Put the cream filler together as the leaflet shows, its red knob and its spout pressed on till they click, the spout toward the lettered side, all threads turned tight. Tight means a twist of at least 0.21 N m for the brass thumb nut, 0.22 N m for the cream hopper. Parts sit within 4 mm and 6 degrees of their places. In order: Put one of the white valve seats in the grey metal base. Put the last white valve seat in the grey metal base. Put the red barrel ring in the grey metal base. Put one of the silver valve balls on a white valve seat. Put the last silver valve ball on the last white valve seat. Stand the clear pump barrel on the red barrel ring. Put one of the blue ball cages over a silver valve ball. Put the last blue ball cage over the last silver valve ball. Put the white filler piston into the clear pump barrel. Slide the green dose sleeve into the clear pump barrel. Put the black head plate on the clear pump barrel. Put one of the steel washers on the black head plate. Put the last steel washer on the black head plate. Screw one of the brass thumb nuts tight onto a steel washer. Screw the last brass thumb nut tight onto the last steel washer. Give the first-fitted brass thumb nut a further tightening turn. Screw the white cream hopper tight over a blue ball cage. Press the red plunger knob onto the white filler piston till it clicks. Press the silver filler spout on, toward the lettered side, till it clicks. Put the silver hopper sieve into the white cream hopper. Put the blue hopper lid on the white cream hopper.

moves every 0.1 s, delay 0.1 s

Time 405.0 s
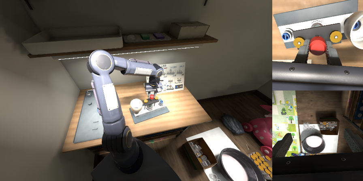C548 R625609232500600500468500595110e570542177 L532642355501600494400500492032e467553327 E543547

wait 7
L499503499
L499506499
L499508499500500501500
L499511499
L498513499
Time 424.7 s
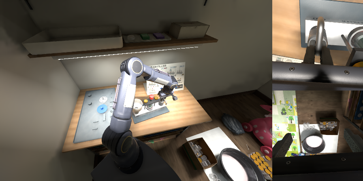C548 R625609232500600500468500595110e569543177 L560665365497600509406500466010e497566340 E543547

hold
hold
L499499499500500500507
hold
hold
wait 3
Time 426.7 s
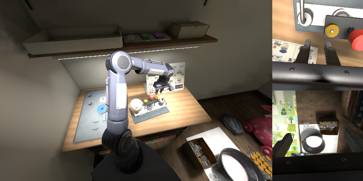C548 R625609231500600500468500595110e569543177 L543643369497600509406500466031e480555331 E543547

L443498512499498500500
L442500512499498500500
L443501512498498500500
L444502511
L443506509499499500500
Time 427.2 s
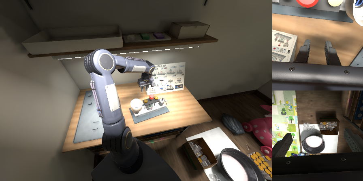C548 R625609232500600500468500595110e570542177 L513643376497600506407500464031e466550322 E543547

L444511507499499499500
L445516505499498499500
L445519504499498500500
L445519504499498500500
L445519505e486505502
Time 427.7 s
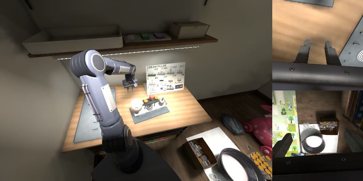C548 R626609232500600500468500595110e570542177 L485652379498600504408500461031e459549318 E543547

L447519505499499500500
L445519505499499500500
L446518505499499500500
L446518505499498500500
L446518506499498499500
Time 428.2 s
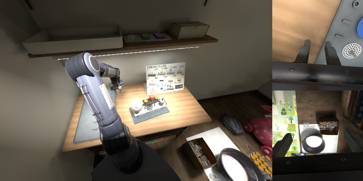C548 R626609232500600500468500595110e570542177 L457662382499600502409500459031e452554321 E543547

L447518506
L446519506499499500500
L447519506499498500500
L450519505e477523509
L454519504
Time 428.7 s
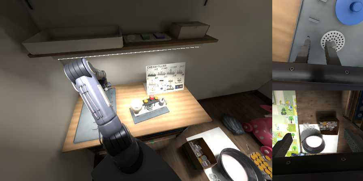C548 R626609232500600500468500595110e570542177 L429672386500600500410500457031e442564327 E543547

L466516503
L479511502
L490505501
hold
hold
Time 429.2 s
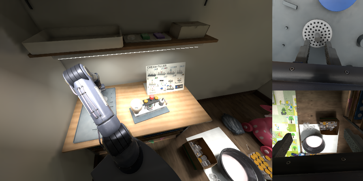C548 R626609232500600500468500595110e570542177 L419678387500600500410500457031e437570329 E543547

hold
hold
hold
L502499499
hold
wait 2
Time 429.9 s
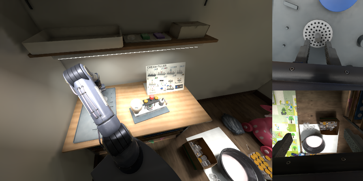C548 R626609232500600500468500595110e570542177 L419677387500600500410500457031e437570329 E543547

L500505498
L501512497
L501517497
L501517498
L501515498
L500510499
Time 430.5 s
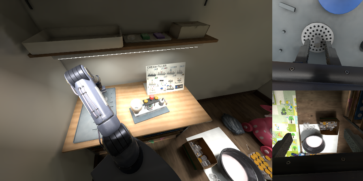C548 R626609232500600500468500595110e570542177 L420685386500600500410500457031e436573331 E543547

L500504499
hold
hold
L500499499500499500478
hold
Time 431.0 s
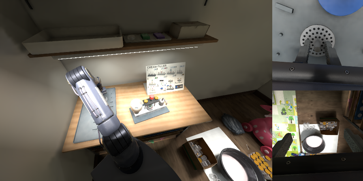C548 R626609232500600500468500595110e570542177 L420687386500600500410500456031e436574332 E543547

L500499499500500500500
hold
hold
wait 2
L500499500500500500496
hold
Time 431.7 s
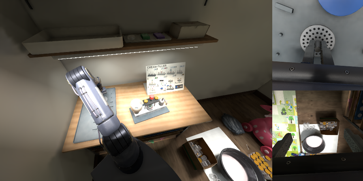C548 R626609232500600500468500595110e570542177 L420687386500600500410500456012e436574332 E543547

hold
hold
L502490498
L505480497
L515472492
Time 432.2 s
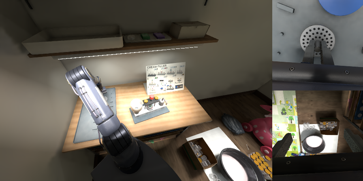C548 R626609232500600500468500595110e570542177 L420683386500600500410500456012e437572330 E543547

L527470486
L536469482
L541469479
L543469478500502500500
L544469477
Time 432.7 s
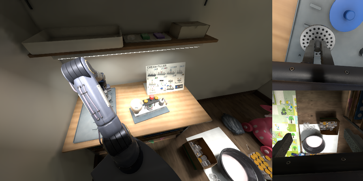C548 R626609232500600500468500595110e570542177 L438668378499600501410500457012e447556320 E543547

L544470477499502499500
L544471478499503499500
L544470478
L543470478500503500500
L543469477
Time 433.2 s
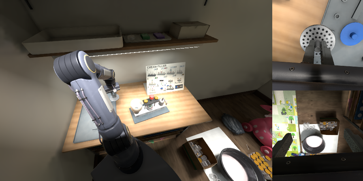C548 R626609232500600500468500595110e570542177 L461652366499600500408500461012e457544306 E543547

L542470478500503500500
L543472477
L545476476499502499500
L548483475499502499500
L549490476500503500500
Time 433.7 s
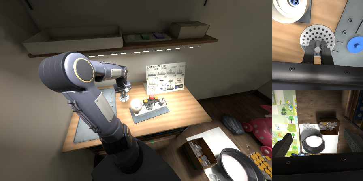C548 R626609232500600500468500595110e570542177 L484640354499600500406500465012e460539293 E543547

L547498477500502500500
L543502479
L531506485
L519508491
L508506496
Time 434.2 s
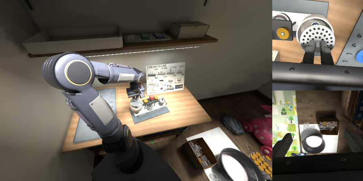C548 R625609232500600500468500595110e570542177 L503641345499600500406499466012e459540296 E543547

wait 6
L499500500
hold
hold
L499499499
hold
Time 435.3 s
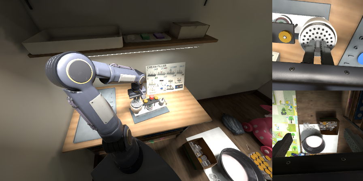C548 R626609232500600500468500595110e570542177 L503642345499600500406499466012e459540297 E543547

L499500499
L499502499
L498504499
L499505499
L499505500
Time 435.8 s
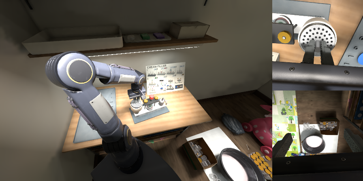C548 R625609232500600500468500595110e570542177 L503643345499600500406500466012e459540297 E543547

L500505500
L500504499
hold
hold
hold
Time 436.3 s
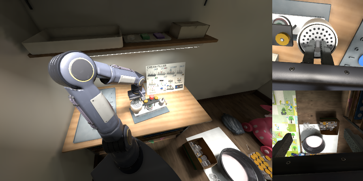C548 R626609232500600500468500595110e570542177 L503645345499600500406499466012e459541299 E543547

L499504500
L499510500
L499515499
L499516499e497506516
L499516499e497506516
L499514500
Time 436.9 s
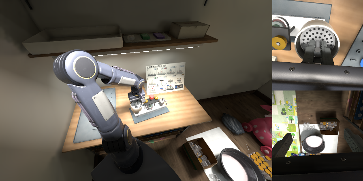C548 R625609232500600500468500595110e570542177 L503652345499600500406499466012e459543306 E543547

L500509499
L500505499
hold
hold
L499500500
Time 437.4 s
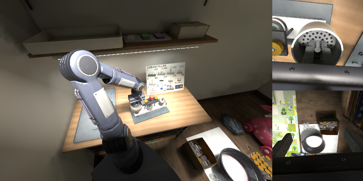C548 R625609232500600500468500595110e570542177 L503656345499600500406499466012e459544308 E543547

hold
L499500499500500500510
L500499499500500500508
hold
hold
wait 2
